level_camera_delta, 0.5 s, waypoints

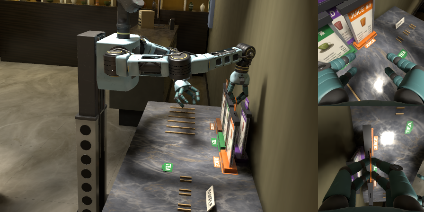R 371 461 1418, -4 100 4, -99 -4 12, 0, tips 18 -8 130, 19 6 130, -19 6 131, -19 -8 131. L 188 541 1575, 44 71 -55, -78 0 -63, 63, tips 19 40 123, 19 -40 124, -19 -40 124, -19 40 124. Base. Camera 782, 2 34 94, 100 -5 0

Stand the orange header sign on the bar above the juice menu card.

R507503494496497496500t500511495i500484491m500481489r500519490 L500500500500500500499t500500500i500501500m500501499r500500500
